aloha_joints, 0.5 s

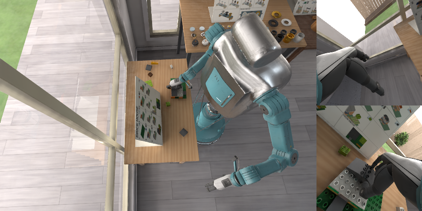R joints -32 14 -11 122 -23 -59 51, 260 -263 57, 0 0 -100, 90 -43 0, 32, tips 16 15 108, 16 80 109, 6 44 63. L joints -7 51 22 120 51 -78 10, 400 439 282, 0 0 -100, -100 0 0, 96, tips 15 12 123, 21 -106 124, 4 -106 125. Torso joints 402. Base. Camera 648 279 1332, -15 -34 -93, -89 45 -2
[-0.121, 0.884, 0.383, 2.088, 0.892, -1.357, 0.180, 1.00, 0.015, 0.012, 0.123, 0.021, -0.106, 0.124, 0.004, -0.106, 0.125, -0.551, 0.246, -0.194, 2.133, -0.408, -1.033, 0.899, 0.34, 0.016, 0.015, 0.108, 0.016, 0.080, 0.109, 0.006, 0.044, 0.063, 0.402, 0.000, 0.000, 0.000]

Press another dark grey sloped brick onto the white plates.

[-0.121, 0.884, 0.383, 2.088, 0.892, -1.357, 0.181, 1.00, 0.015, 0.012, 0.123, 0.021, -0.106, 0.124, 0.004, -0.106, 0.125, -0.585, 0.282, -0.165, 2.200, -0.362, -1.054, 0.878, 0.17, 0.018, 0.026, 0.107, 0.017, 0.068, 0.108, 0.006, 0.043, 0.074, 0.402, 0.000, 0.000, 0.000]
